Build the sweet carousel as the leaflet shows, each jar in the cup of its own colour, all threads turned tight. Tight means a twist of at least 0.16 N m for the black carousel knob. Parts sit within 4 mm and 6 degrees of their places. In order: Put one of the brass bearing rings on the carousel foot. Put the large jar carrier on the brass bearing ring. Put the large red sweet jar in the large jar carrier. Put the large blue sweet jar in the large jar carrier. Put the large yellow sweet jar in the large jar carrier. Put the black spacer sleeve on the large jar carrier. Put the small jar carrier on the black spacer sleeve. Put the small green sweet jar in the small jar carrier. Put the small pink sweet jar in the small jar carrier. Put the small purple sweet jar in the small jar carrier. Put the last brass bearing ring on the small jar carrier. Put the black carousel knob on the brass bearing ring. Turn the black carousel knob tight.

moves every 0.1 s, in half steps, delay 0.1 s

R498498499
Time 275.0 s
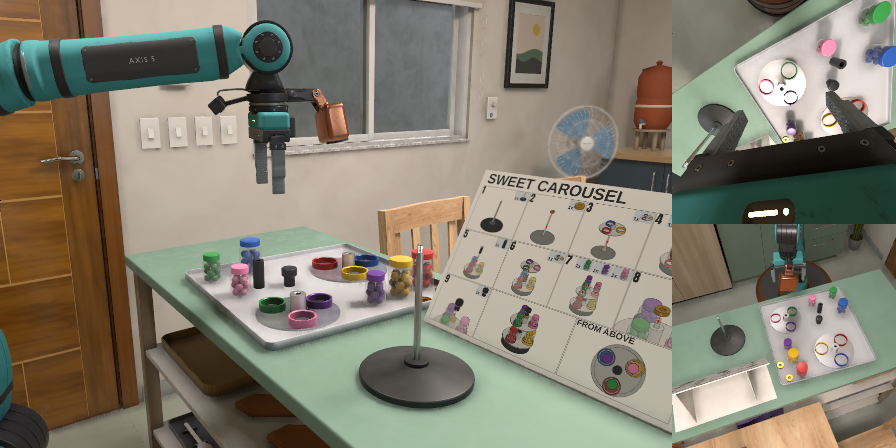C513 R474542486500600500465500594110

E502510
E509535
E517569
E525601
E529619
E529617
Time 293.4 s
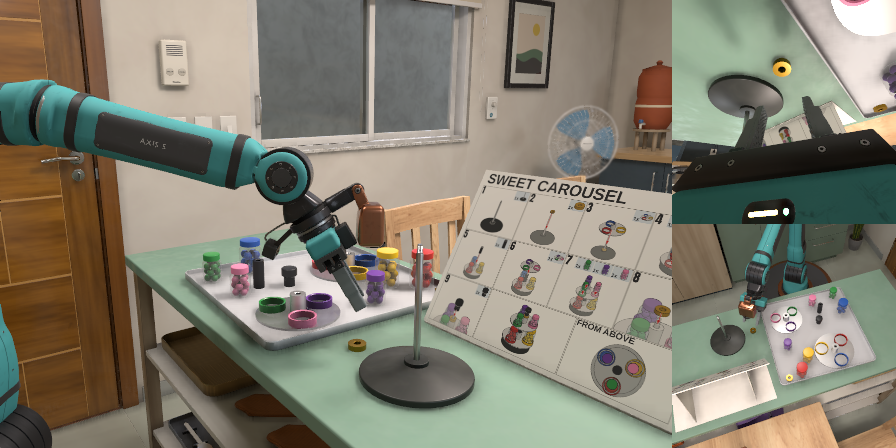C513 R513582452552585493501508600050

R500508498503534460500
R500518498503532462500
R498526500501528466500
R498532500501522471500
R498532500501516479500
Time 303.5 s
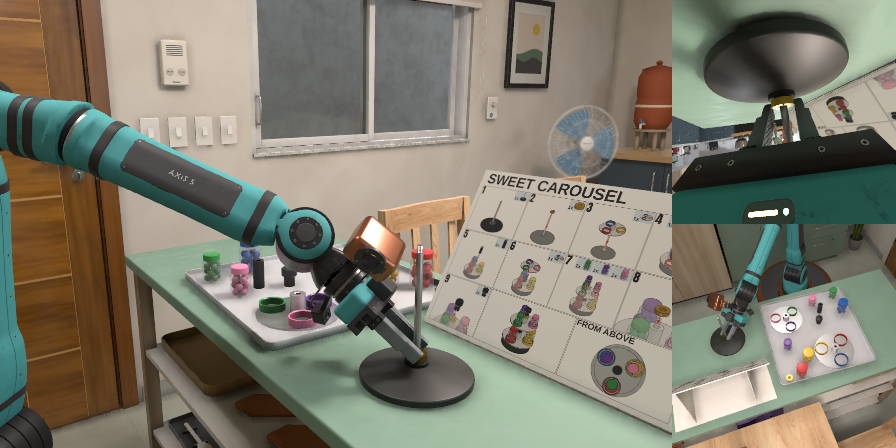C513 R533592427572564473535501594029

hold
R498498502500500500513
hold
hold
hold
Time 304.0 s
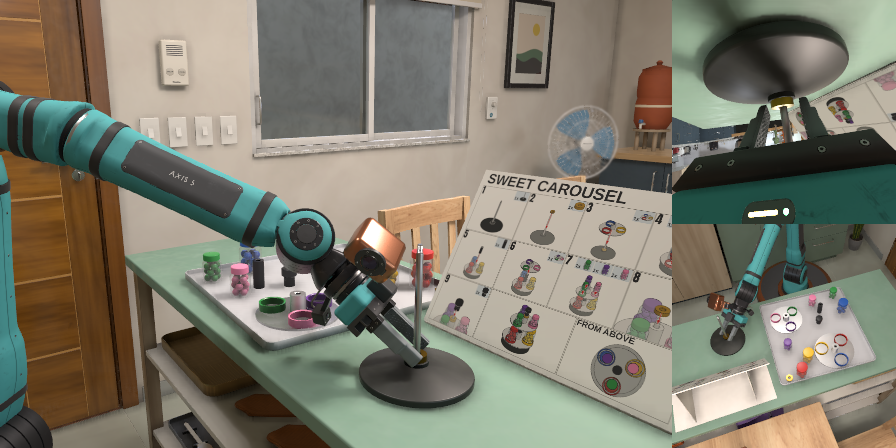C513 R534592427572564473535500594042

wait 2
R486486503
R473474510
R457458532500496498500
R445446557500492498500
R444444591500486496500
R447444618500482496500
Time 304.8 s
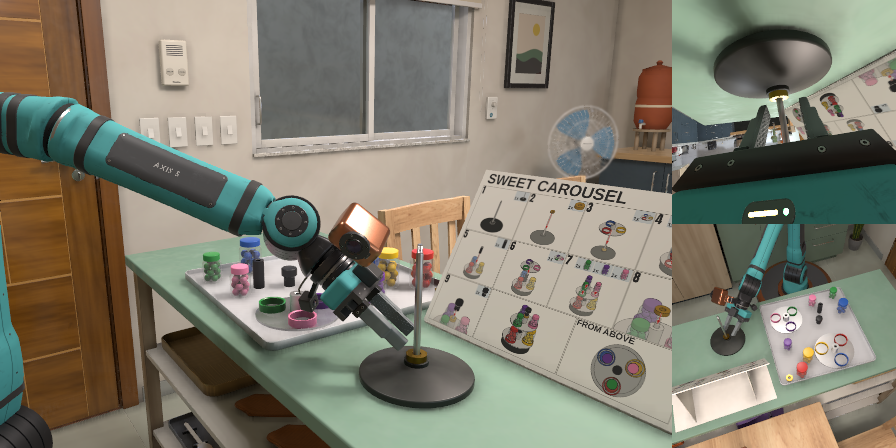C513 R528586432573563474533500594042

R454452637500482496500
R463458647500482496508
R468464654502482496500
R473470658502482496500
R475474659502482496500
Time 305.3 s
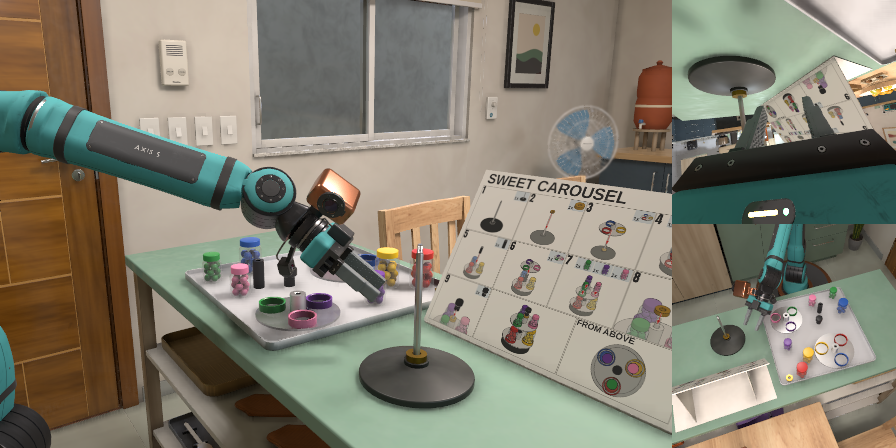C513 R520578458577561483522500598050

R479478661500482496500
R482480661500482496500
R482482661500482496500
R483484661500482496500
R484486661501482496500
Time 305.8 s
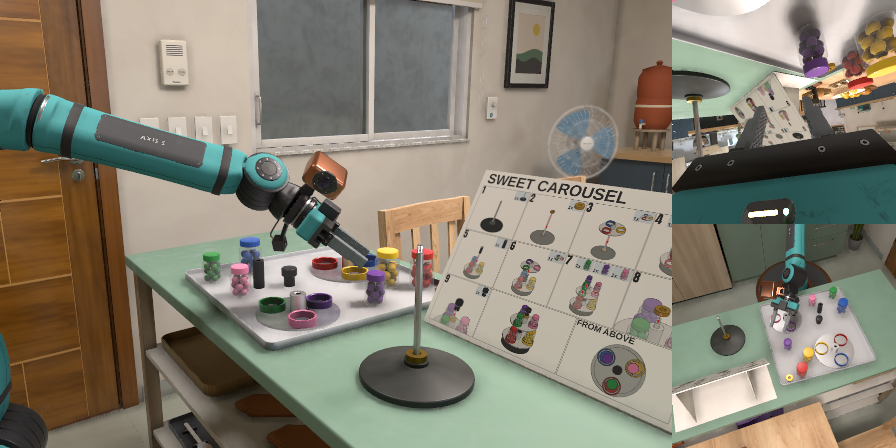C513 R516574489580559491511500599050

R486490662501482496500
R489494663501482496500
R489500663501480496500
R490504662501480496500
R489508660501480494500
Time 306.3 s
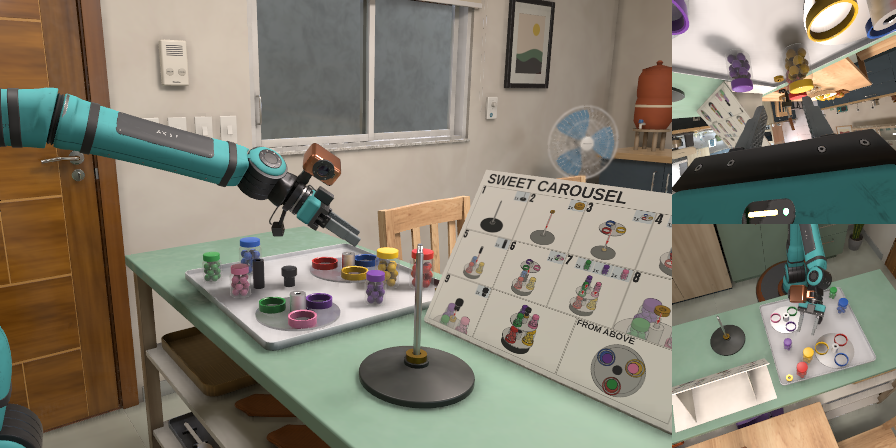C513 R514573520582557500500500600050

R491516655502480494500
R492524638501480496500
R495532614501482496500
R497534582501486496500
R497534552501488496500
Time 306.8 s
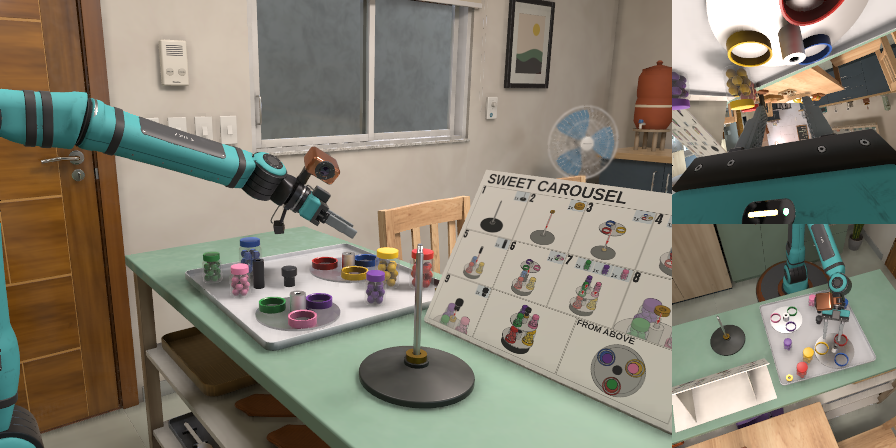C513 R512577546583555510488501599050

R498526527
R497516512
hold
hold
hold
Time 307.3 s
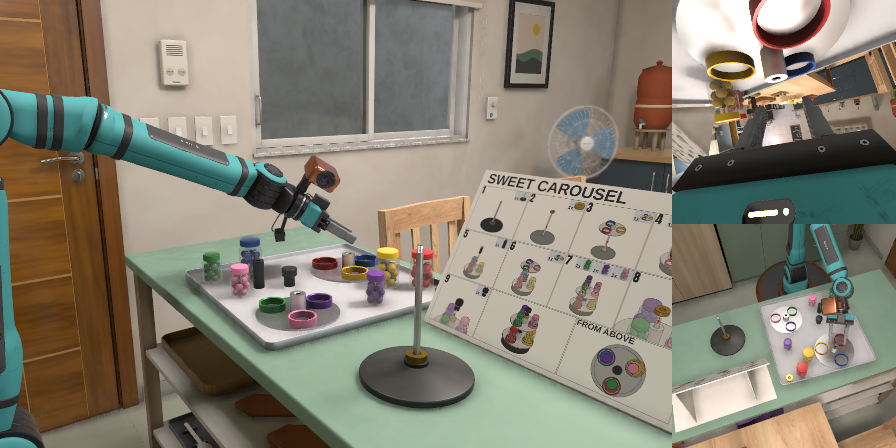C513 R512581551583554514484500599050

hold
R498498499
hold
R499498497
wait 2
R499498497 E506501
E525505
E555511
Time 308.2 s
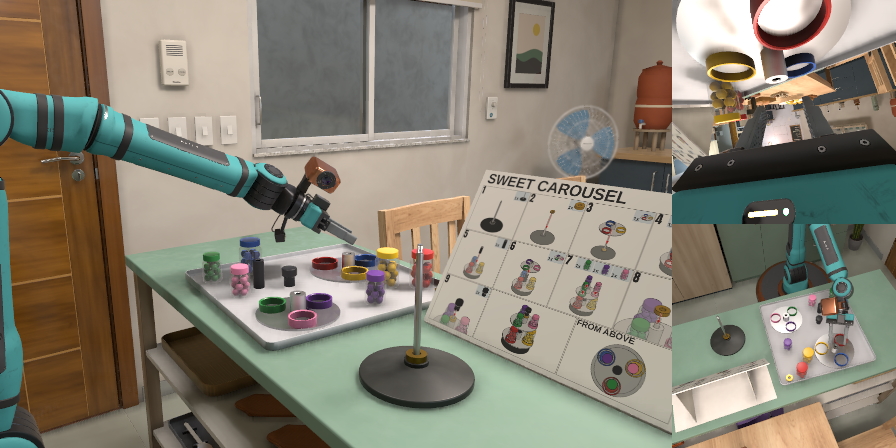C513 R512582551583554514484500599050

E590517
E621523
E645528
E659531
E664532
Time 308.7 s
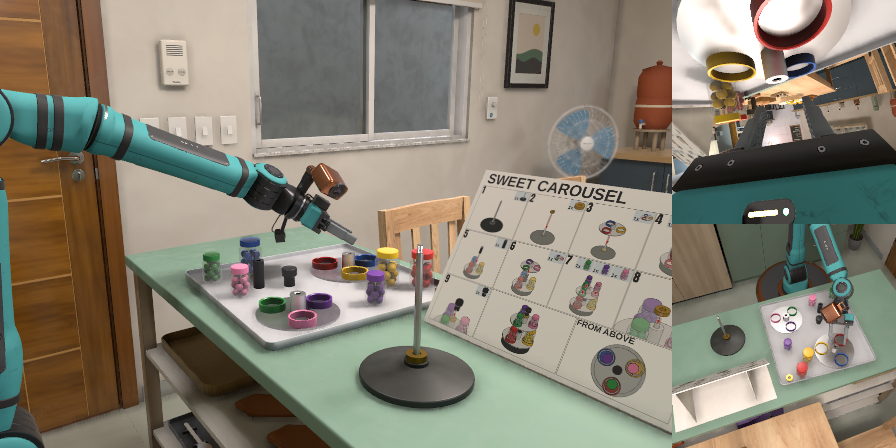C513 R512582551583554514484500599050

E657530
E640527
E613522
E578515
hold
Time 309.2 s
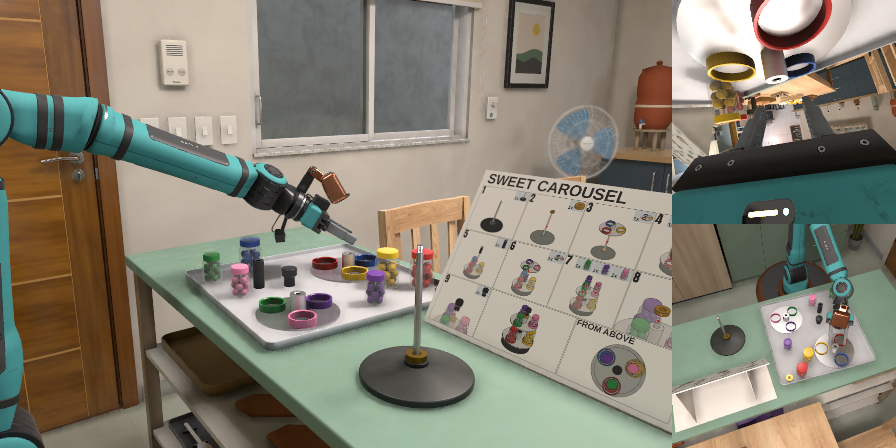C513 R512582551583554514484500599050

hold
hold
hold
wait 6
R498508498
R498518498
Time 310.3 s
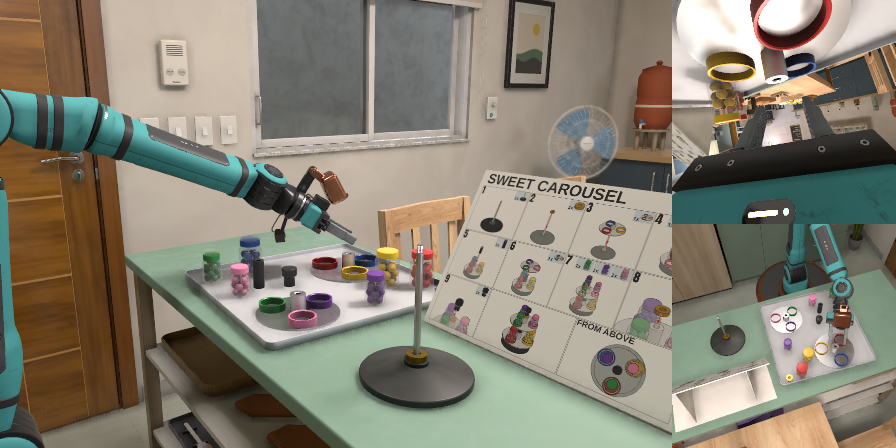C513 R512582551583554514484500599050

R498534498
R498542498
R498546498500498500500
R496544497
R496534497
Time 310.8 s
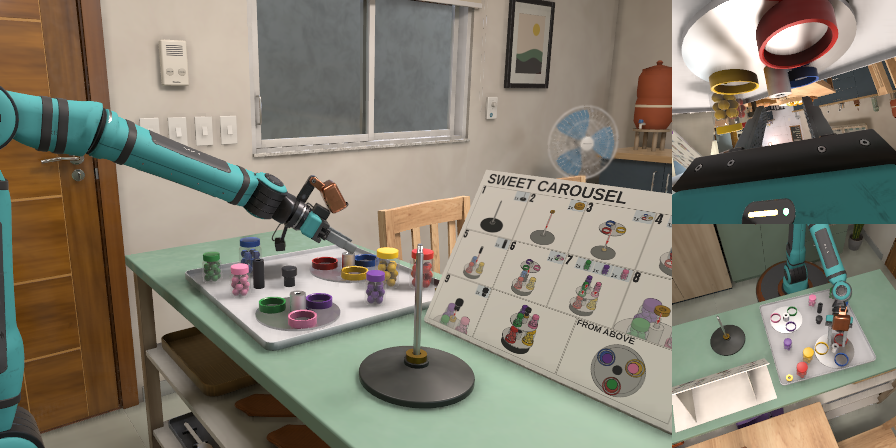C513 R512588551583554514483500599050

R498522498
R498512498
R498508498
hold
hold
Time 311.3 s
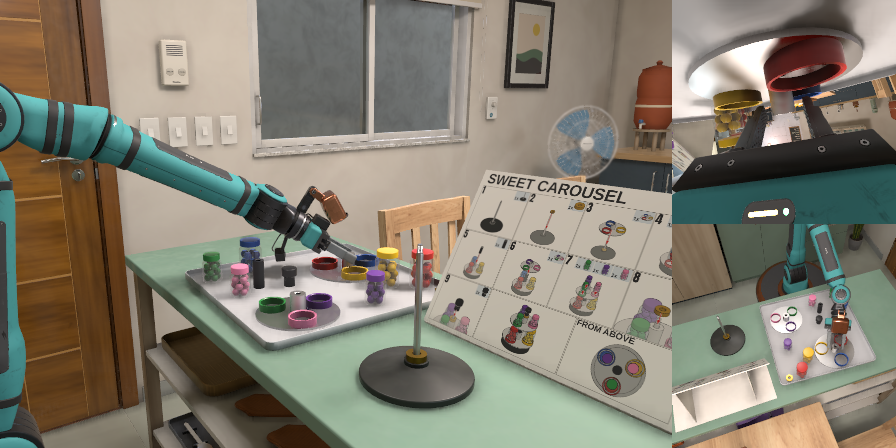C513 R512593551583554514483500598050

hold
R498498500500500500460
R500498500500500500460
R500496500500500500460
R500496498500500500490
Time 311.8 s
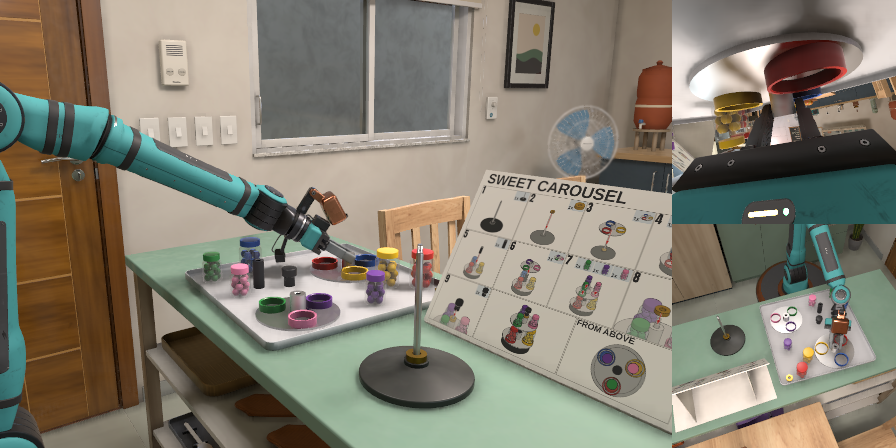C513 R512593551583554514483500598028

R498496498500500500490
R498496498500500500490
hold
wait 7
R498482498
R498464498
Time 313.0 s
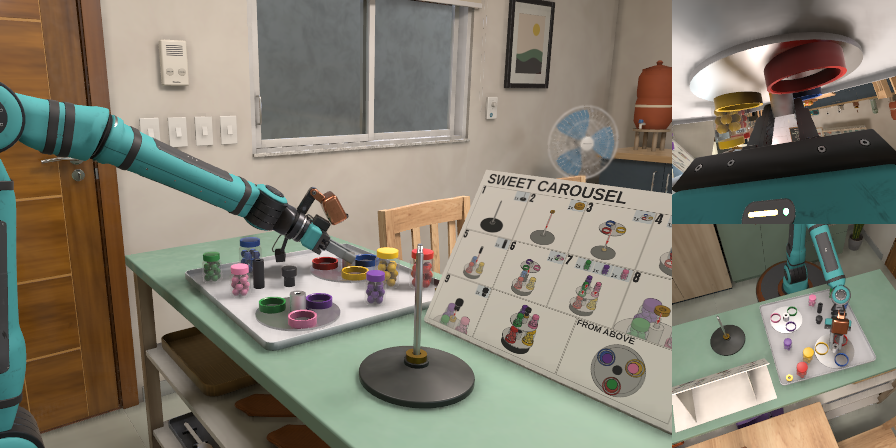C513 R512593551583554514483500599028

R498430498
R499400496
R500372488
R502360474
R506360454
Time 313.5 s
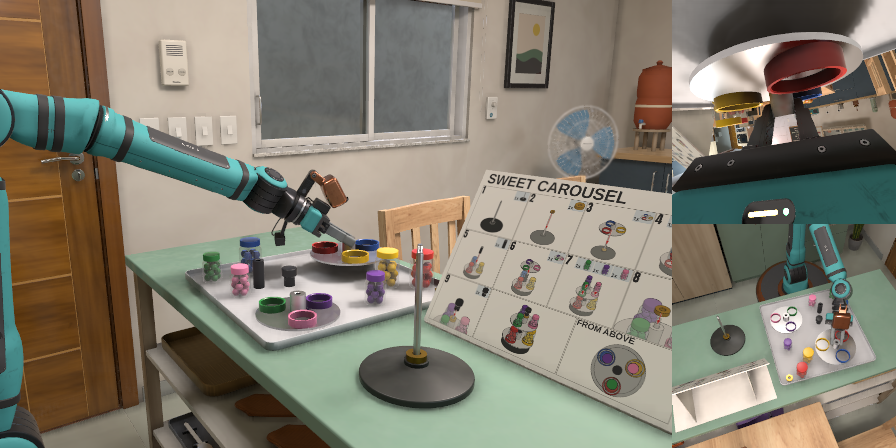C513 R512581551583554514483501599028

R509366435
R513382413
R516392397
R518408383
R520420374
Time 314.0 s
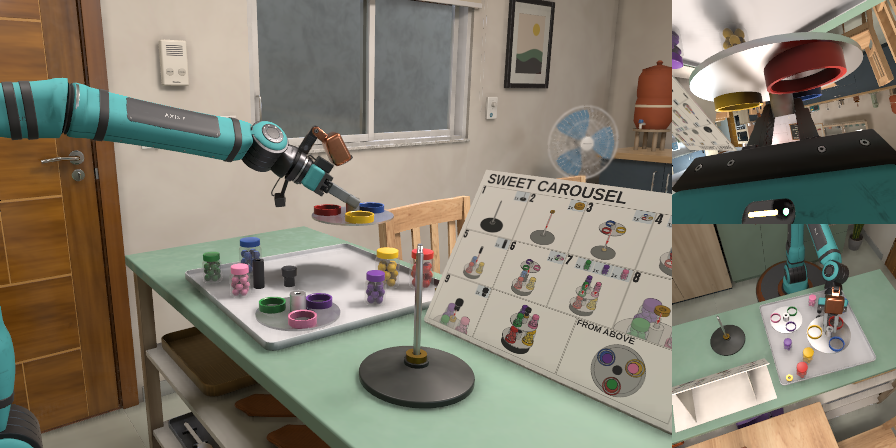C513 R514557539583554515483500598028

R520434367
R520444363
R521450360
R523458358500502498500
R524466356
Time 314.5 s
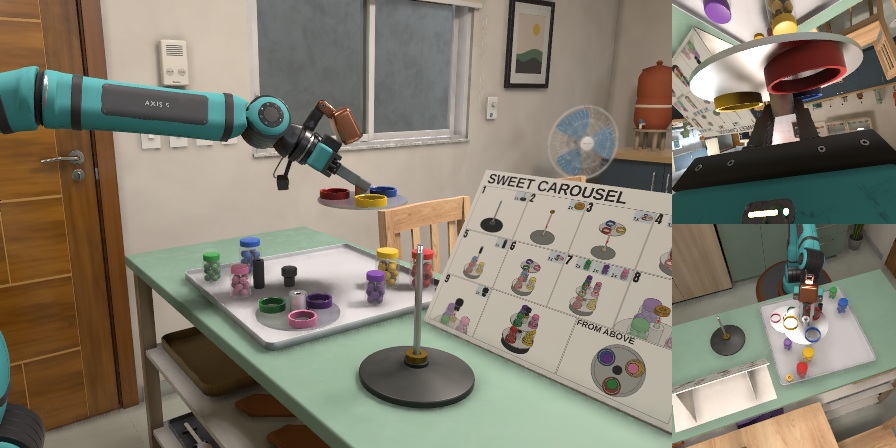C513 R519545514583554515482500598028

R524472356
R522476354
R524482354
R523486360
R521490370
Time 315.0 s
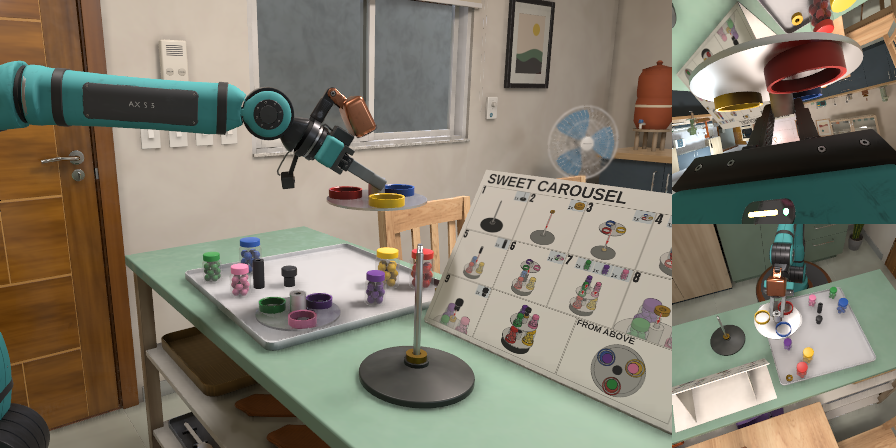C513 R524540486583554515483500598028

R518492387
R512494407
R508496432
R504496454
R503498472
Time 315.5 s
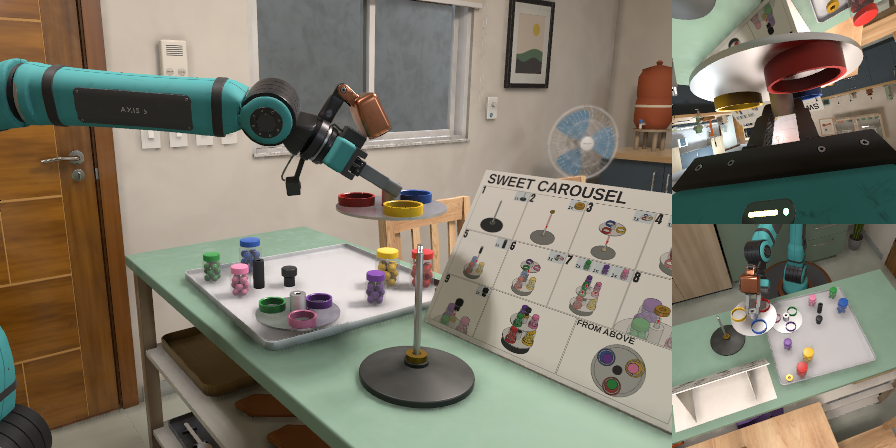C513 R528539465583554514483500599028

hold
R499498494
hold
hold
hold
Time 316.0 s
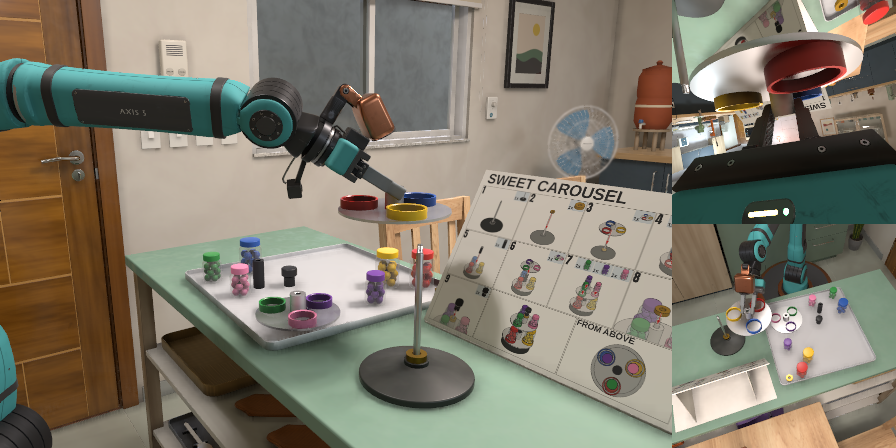C513 R528540461583554514483500599028

hold
hold
R496496501
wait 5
E500492
E500471
E500438
E500402
E500373
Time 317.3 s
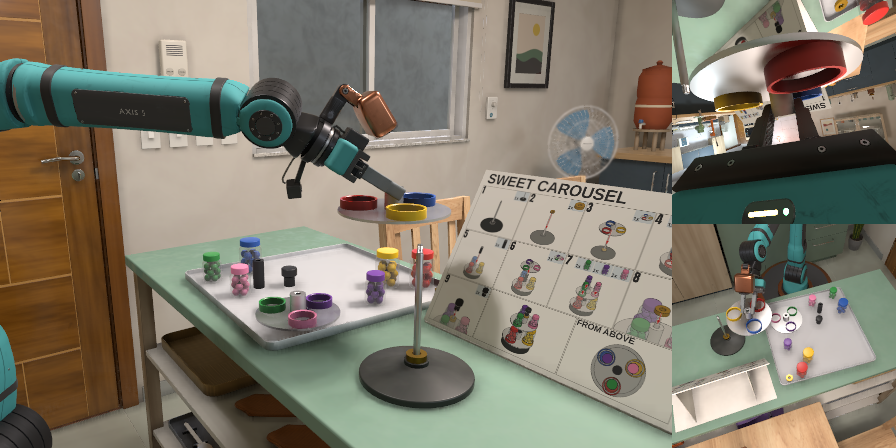C513 R528540461583554514483500599028

E500356
E500355
E500368
E500396
E500433
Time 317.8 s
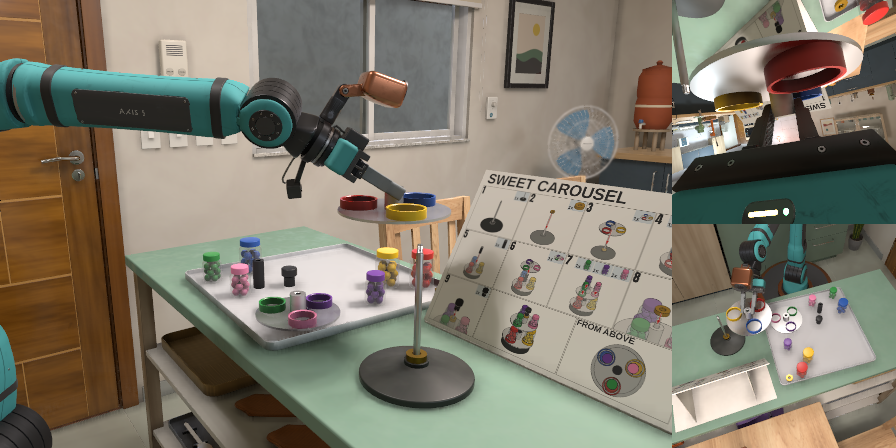C513 R528540461583554514483500599028

hold
hold
hold
hold
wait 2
R500496488
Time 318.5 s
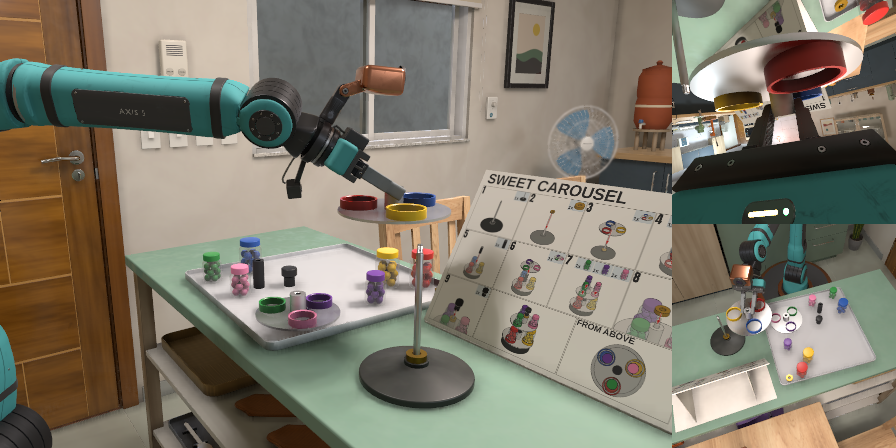C513 R528540461583554514483500599028

R503496468
R509496435
R514496405
R518496385
R517496379
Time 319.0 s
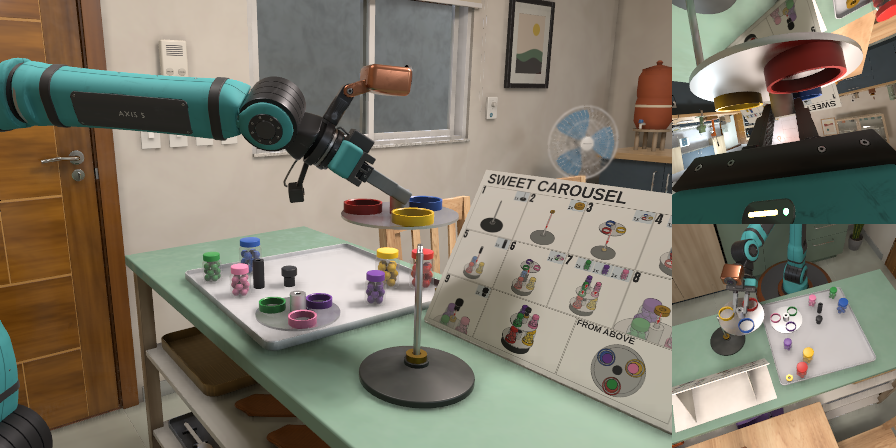C513 R530540452583554514483500599028

R516498387
R513500403
R511502423
R506502442
R503508462
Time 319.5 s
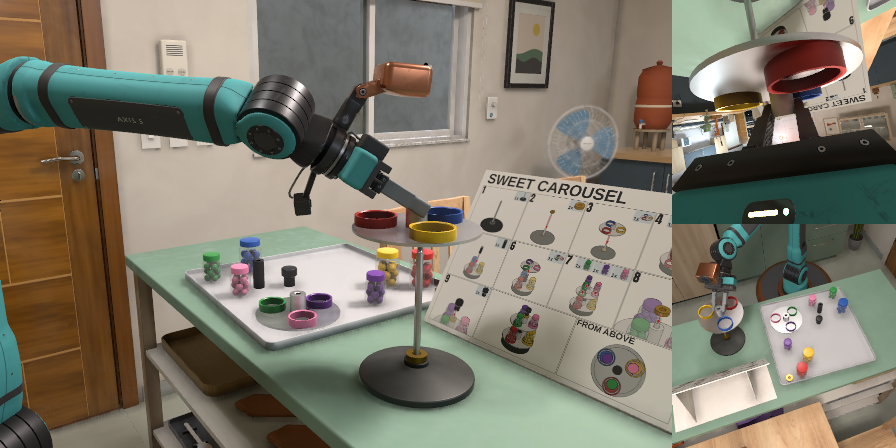C513 R533540432583554514483500599028

R499512480500500500500
R497514491
R498516498
R498520502
R498524502
